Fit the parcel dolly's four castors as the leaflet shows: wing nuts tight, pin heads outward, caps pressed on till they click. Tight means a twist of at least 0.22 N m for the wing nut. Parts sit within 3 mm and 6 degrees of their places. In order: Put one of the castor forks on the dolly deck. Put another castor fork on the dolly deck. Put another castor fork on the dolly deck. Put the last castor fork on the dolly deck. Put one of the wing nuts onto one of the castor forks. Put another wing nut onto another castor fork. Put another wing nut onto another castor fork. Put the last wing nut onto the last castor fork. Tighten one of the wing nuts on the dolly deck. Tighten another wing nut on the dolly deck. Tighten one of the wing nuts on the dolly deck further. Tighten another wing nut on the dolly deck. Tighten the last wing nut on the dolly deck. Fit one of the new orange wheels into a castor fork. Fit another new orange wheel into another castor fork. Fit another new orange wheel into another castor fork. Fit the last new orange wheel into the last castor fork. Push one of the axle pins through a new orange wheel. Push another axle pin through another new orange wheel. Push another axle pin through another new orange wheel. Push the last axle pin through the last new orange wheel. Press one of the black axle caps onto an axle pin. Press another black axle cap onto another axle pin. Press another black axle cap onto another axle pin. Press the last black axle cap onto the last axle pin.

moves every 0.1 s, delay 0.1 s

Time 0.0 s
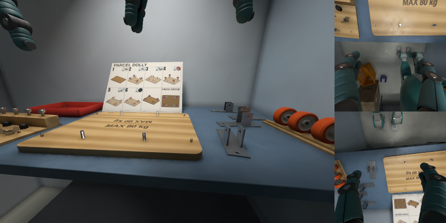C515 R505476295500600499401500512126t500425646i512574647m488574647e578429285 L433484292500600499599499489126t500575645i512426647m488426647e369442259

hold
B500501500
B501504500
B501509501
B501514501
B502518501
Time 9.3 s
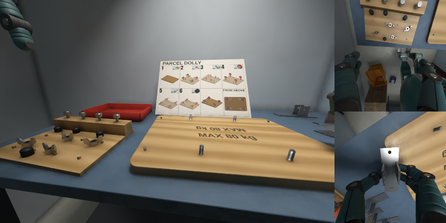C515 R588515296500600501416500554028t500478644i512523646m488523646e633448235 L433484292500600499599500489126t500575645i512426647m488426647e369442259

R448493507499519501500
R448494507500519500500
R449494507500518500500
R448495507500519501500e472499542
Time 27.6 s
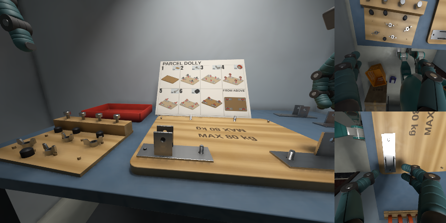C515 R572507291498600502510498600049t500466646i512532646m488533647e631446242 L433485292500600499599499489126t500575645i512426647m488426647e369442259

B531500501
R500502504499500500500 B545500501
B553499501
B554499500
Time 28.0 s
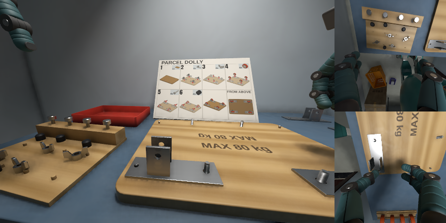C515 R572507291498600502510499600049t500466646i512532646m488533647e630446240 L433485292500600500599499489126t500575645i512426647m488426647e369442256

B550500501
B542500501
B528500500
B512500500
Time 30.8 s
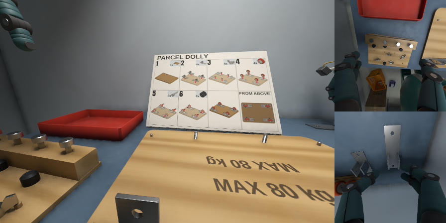C515 R647514337527596493524501597046t500468646i512531646m488531647e619456266 L433484292500600499599500489126t500575645i512426647m488426647e369442259

R503503503
hold
hold
hold
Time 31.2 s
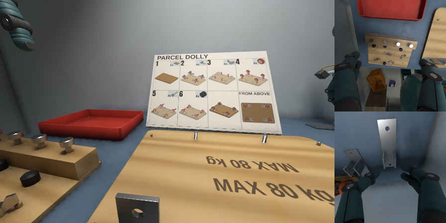C515 R648515338529596493524500597046t500468646i512531646m488531647e617458269 L433484292500600499599500489126t500575645i512426647m488426647e369442259

R499510500500499500500
R499519500e501505499
R500524500e501508499
R500524500e500508500
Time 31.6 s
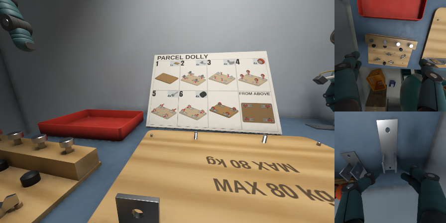C515 R648521338529595493523500597046t500468646i512531646m488531647e618460269 L433485292500600499599499489126t500575645i512426647m488426647e369442259

R500520500500499500500
R500512500
hold
R500501500
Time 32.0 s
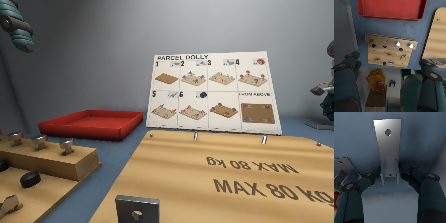C515 R648529338529595493522500597046t500468646i512531646m488531647e618463269 L433485292500600499599499489126t500575645i512426647m488426647e369442259

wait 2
Rt500505500i500495500m500495500
hold
Rt500505500m500495500
Rt500505500i500495500m500495500
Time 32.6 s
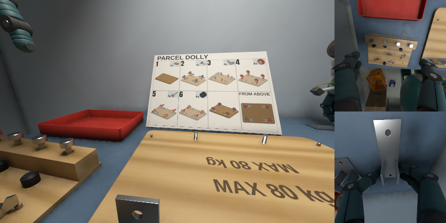C515 R648529338529595493522500597040t500471646i512528646m488528647e618463269 L433485292500600499599499489126t500575645i512426647m488426647e369442259

Rt500505500i500496500m500495500
Rt500505500i500496500m500495500
Rt500500499i500501500m500499500
Rt500512496i500492498m500492498
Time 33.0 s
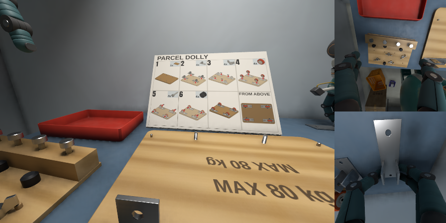C515 R648529338529595493522500597032t500475646i512525647m488524647e618463269 L433485292500600499599499489126t500575645i512426647m488426647e369442259

Rt500524490i500483494m500483494
Rt500532485i500475491m500476490
Rm500476490
Rm500475491
Ri500476491
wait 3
R498480500
R494461499500499500500
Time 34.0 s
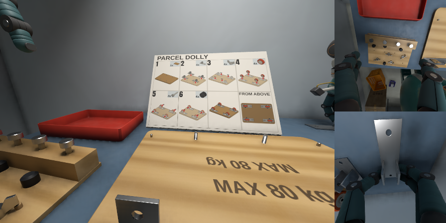C515 R648529338529595493523500597028t500478645i512523646m488523646e618463269 L433485292500600499599500489126t500575645i512426647m488426647e369442259

R484452495
R473456491500498500500
R463464489
R456472487499498501500
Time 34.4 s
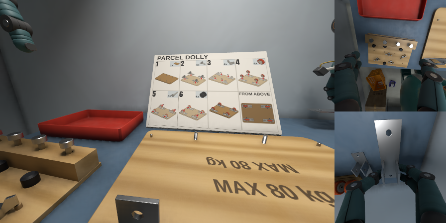C515 R641511336529595494520499598028t500478645i512523646m488523646e620455265 L433485292500600499599500489126t500575645i512426647m488426647e369442259

R452481485499498501500e503486491 Le500501500
R449487484500498500500
R448494484500498500500
R447498485499498501500
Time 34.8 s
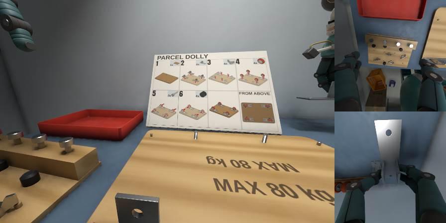C515 R621501330530595495517499598028t500478645i512523646m488523646e622448260 L433484292500600499599500489126t500575645i512426647m488426647e369442259

R447503484499498501500
R447506485500498501500e494499508
R448510485500498501500e491499512
R449513485499498501500e489501515
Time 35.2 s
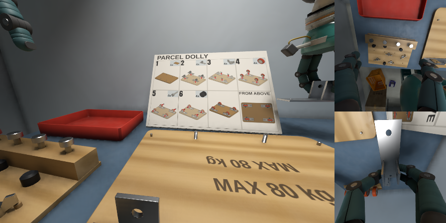C515 R598502323530595496514499599028t500478645i512523646m488523646e621448262 L433484292500600499599500489126t500575645i512426647m488426647e369442259

R453519486
R459523487500499501500
R472522491500498501500
R485518496
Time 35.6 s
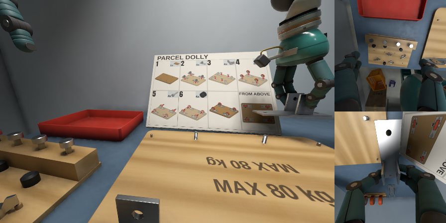C515 R578510316530595497512500599028t500478645i512523646m488523646e616450269 L433485292500600499599499489126t500575645i512426647m488426647e369442259

R494511499
R498503500500500500500
hold
hold
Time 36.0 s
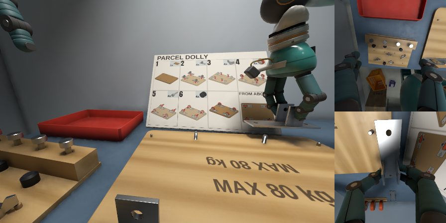C515 R573516315530595497510500599028t500478645i512523646m488523646e614453271 L433485292500600499599499489126t500575645i512426647m488426647e369442258

hold
R500500489500500501500
R499502479500499502500
R499505478
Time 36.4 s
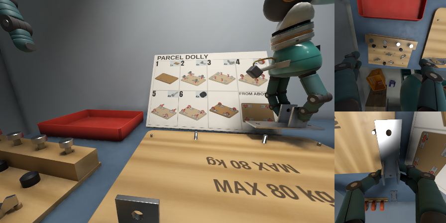C515 R573516312529596497510500599028t500478645i512523646m488523646e615453270 L433485292500600499599499489126t500575645i512426647m488426647e369442258

R499505483500499501500
R499503490
R500501497500500501500
hold
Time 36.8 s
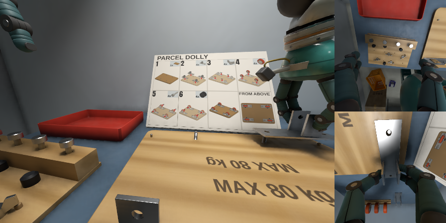C515 R573518306528596498509500600028t500478645i512523646m488523646e619453266 L433485292500600499599499489126t500575645i512426647m488426647e369442258

R500499500
R499499500
R499502500
R499505500
R499508500
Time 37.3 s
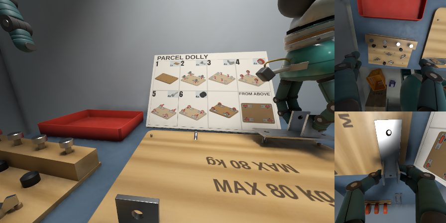C515 R573518306527596498509500600028t500478645i512523646m488523646e619453266 L433485292500600499599499489126t500575645i512426647m488426647e369442258

R499509500e498500502
R500510500t500529487m500475490
R500510500
hold
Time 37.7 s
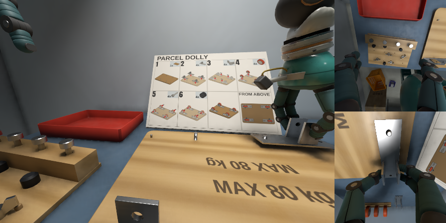C515 R573523306527596498509500600028t500478645i512523646m488523646e618455267 L433485292500600500599499489126t500575645i512426647m488426647e369442258

R500501500
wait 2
R500501500t500515495i500487496m500487496
Rt500500499i500499500m500499500
R500501500500500499500t500499500i500501500m500501500
Rt500498500i500503500m500503500
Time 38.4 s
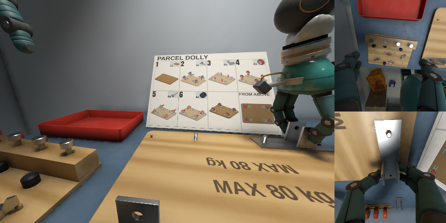C515 R573524306527596498509500600029t500477645i512523646m488523646e618455267 L433485291500600499599499489126t500575645i512426647m488426647e369442258

R500501499500500500500t500497500i500504500m500504500
Rt500492500i500508500m500508500
Rt500492500
Ri500504500
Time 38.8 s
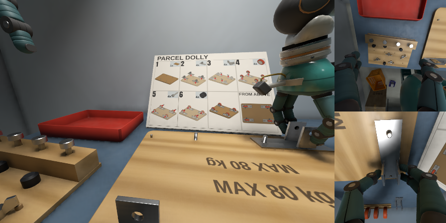C515 R573525306528596498509500600038t500472645i512528646m488528646e618455267 L433485291500600499599499489126t500575645i512426647m488426647e369442258

hold
hold
hold
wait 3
R500491500
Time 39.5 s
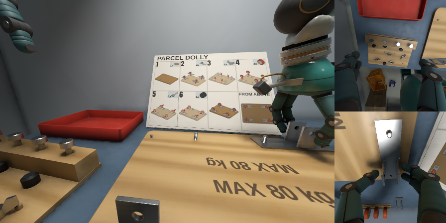C515 R573525306528596498509500600048t500467645i512532646m488532646e618456267 L433485291500600499599499489126t500575645i512426647m488426647e369442258

R500477500
R508471500500500501500
R523474501500500503500
R538483501500501504500
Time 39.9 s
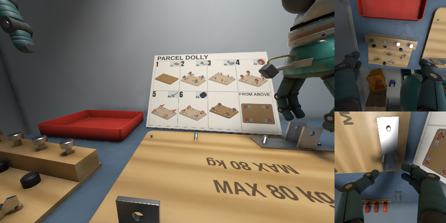C515 R575515306526596498509499600048t500467645i512532646m488532646e620452265 L433485291501600499599499489126t500575645i512426647m488426647e369442258

R548492502501501505500
R553498502501501506500
R555500502501501506500
R556502501501500505500
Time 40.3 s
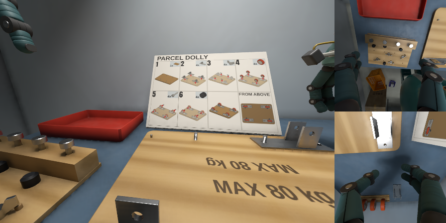C515 R596512307518598499511499599048t500467645i512532646m488532646e629450250 L433485291501600499599499489126t500575645i512426647m488426647e369442258

R556503501501500505500
R555504502501501505500
R555504502500501505500
R555504502500501505500
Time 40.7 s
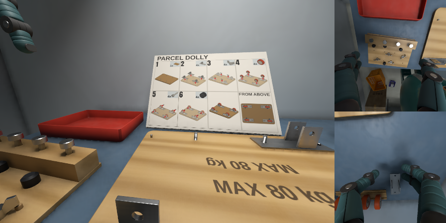C515 R621513308510600499512499599048t500467645i512532646m488532646e633450237 L433485291501600499599499489126t500575645i512426647m488426647e369442258

R554505502501501505500
R550505501501500505500e500501499
R542504501501500504500e499500504
R527502501
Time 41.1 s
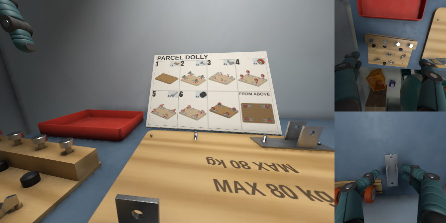C515 R643515308501600500513500599048t500467645i512532646m488532646e634450235 L433485292500600499599499489126t500575645i512426647m488426647e369442259

R512501501500500500500
R502501500500500500500
hold
hold
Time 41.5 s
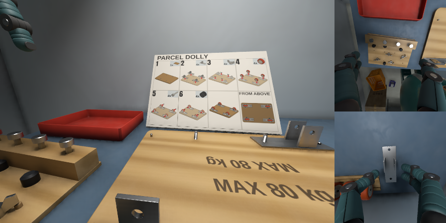C515 R648515309500600500513500599048t500467645i512532646m488532646e634450236 L433485292500600499599499489126t500575645i512426647m488426647e369442259

hold
R500509500
R500518500
R499524500
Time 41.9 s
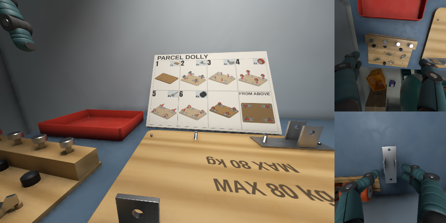C515 R648518309500600500513500599048t500467645i512532646m488532646e634451236 L433485292500600499599499489126t500575645i512426647m488426647e369442259

R499524500
R499519500
R500512500
R500506500
